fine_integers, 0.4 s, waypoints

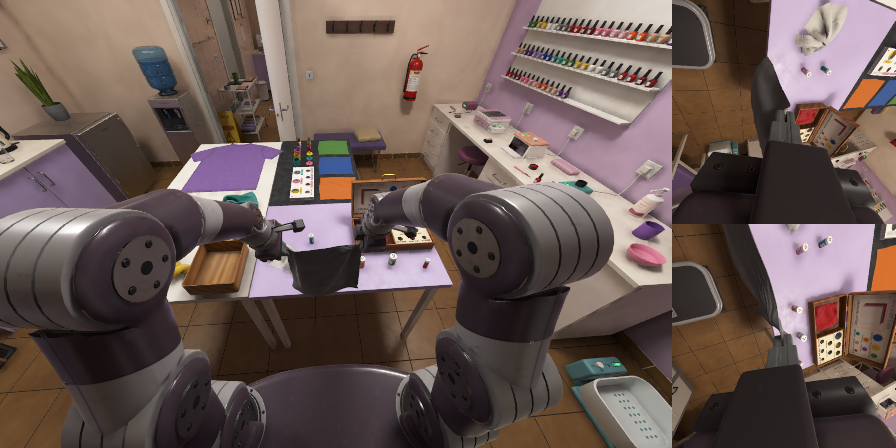R 442 -117 1186, 34 7 -94, 94 1 35, 2. L 434 121 1183, 36 -17 -92, 93 1 37, 2. Base. Camera 23 -5 1700, 70 -4 -71, -6 -100 0
44202,-11744,118591,20320,20778,4307,178,43447,12147,118310,19691,19159,1993,180,0,0,0

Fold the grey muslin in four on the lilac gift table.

44178,-11725,115370,20334,20773,4301,0,43447,12173,115112,19658,19164,1984,143,4,-1,0
